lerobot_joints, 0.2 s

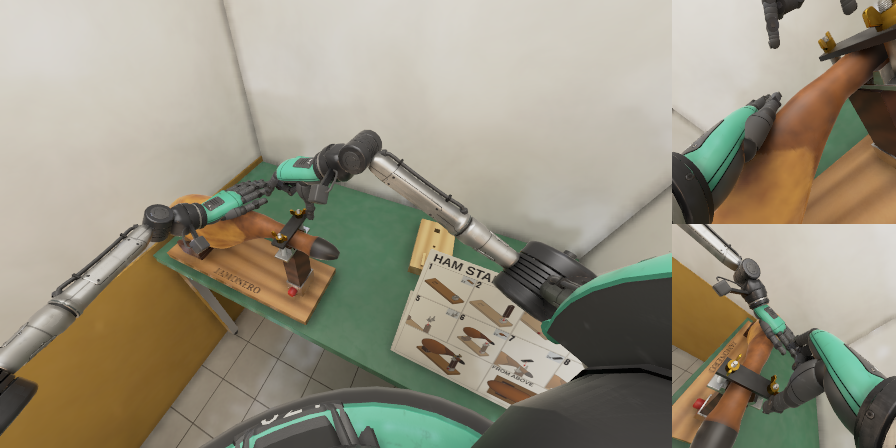R joints 34 32 -37 106 52 -60 -6, 500 -37 334, 17 19 -97, 63 73 26, 65, tips 15 -7 124, 15 102 125, 6 43 74, -10 40 66, -22 39 60. L joints 43 29 -52 64 107 -35 -67, 592 66 217, 25 -39 -89, -49 74 -46, 28, tips 50 -106 74, 27 -144 97, 4 -153 102, -18 -145 98, -40 -123 86. Torso joints 448. Base. Head -16 48. Camera 72 -22 725, 64 -18 -74, -27 -96 0
{"right_j1.pos": 33.9, "right_j2.pos": 31.5, "right_j3.pos": -37.1, "right_j4.pos": 106.0, "right_j5.pos": 52.3, "right_j6.pos": -60.3, "right_j7.pos": -6.0, "right_grip.pos": 68, "right_thumb_x.pos": 15.2, "right_thumb_y.pos": -7.1, "right_thumb_z.pos": 124.2, "right_index_x.pos": 14.6, "right_index_y.pos": 102.3, "right_index_z.pos": 124.7, "right_middle_x.pos": 5.8, "right_middle_y.pos": 43.1, "right_middle_z.pos": 74.4, "right_ring_x.pos": -10.2, "right_ring_y.pos": 40.0, "right_ring_z.pos": 66.4, "right_little_x.pos": -21.7, "right_little_y.pos": 38.9, "right_little_z.pos": 59.5, "left_j1.pos": 43.1, "left_j2.pos": 28.6, "left_j3.pos": -52.1, "left_j4.pos": 63.8, "left_j5.pos": 107.2, "left_j6.pos": -35.0, "left_j7.pos": -66.6, "left_grip.pos": 29, "left_thumb_x.pos": 50.5, "left_thumb_y.pos": -105.6, "left_thumb_z.pos": 73.7, "left_index_x.pos": 26.6, "left_index_y.pos": -143.6, "left_index_z.pos": 97.0, "left_middle_x.pos": 4.1, "left_middle_y.pos": -153.0, "left_middle_z.pos": 101.7, "left_ring_x.pos": -17.8, "left_ring_y.pos": -144.9, "left_ring_z.pos": 97.7, "left_little_x.pos": -39.7, "left_little_y.pos": -122.7, "left_little_z.pos": 85.6, "t1.pos": 447.6, "forward.pos": 0.0, "left.pos": 0.0, "turn_left.pos": 0.0, "pan.pos": -15.9, "tilt.pos": 48.0}

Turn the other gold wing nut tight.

{"right_j1.pos": 36.1, "right_j2.pos": 31.5, "right_j3.pos": -37.5, "right_j4.pos": 102.5, "right_j5.pos": 59.1, "right_j6.pos": -60.9, "right_j7.pos": -14.0, "right_grip.pos": 52, "right_thumb_x.pos": 15.3, "right_thumb_y.pos": 4.3, "right_thumb_z.pos": 124.5, "right_index_x.pos": 15.2, "right_index_y.pos": 90.4, "right_index_z.pos": 125.3, "right_middle_x.pos": 5.7, "right_middle_y.pos": 43.1, "right_middle_z.pos": 74.3, "right_ring_x.pos": -10.3, "right_ring_y.pos": 40.1, "right_ring_z.pos": 66.4, "right_little_x.pos": -21.6, "right_little_y.pos": 38.9, "right_little_z.pos": 59.5, "left_j1.pos": 41.8, "left_j2.pos": 27.1, "left_j3.pos": -51.0, "left_j4.pos": 61.2, "left_j5.pos": 108.3, "left_j6.pos": -35.0, "left_j7.pos": -71.2, "left_grip.pos": 30, "left_thumb_x.pos": 51.6, "left_thumb_y.pos": -105.0, "left_thumb_z.pos": 74.2, "left_index_x.pos": 26.7, "left_index_y.pos": -143.1, "left_index_z.pos": 97.4, "left_middle_x.pos": 4.2, "left_middle_y.pos": -152.9, "left_middle_z.pos": 102.4, "left_ring_x.pos": -17.2, "left_ring_y.pos": -144.7, "left_ring_z.pos": 97.5, "left_little_x.pos": -39.7, "left_little_y.pos": -122.7, "left_little_z.pos": 85.6, "t1.pos": 447.1, "forward.pos": 0.0, "left.pos": -0.1, "turn_left.pos": 0.0, "pan.pos": -15.9, "tilt.pos": 48.0}
